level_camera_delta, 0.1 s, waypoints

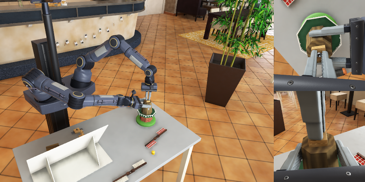R 128 856 1227, 93 26 26, 27 0 -96, 62. L 124 808 1226, 0 100 0, -100 0 -3, 9. Base. Camera 1018, 3 52 85, 100 -5 0

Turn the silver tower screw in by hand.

R500500500500501499490 L500500500499604501491 B500500500
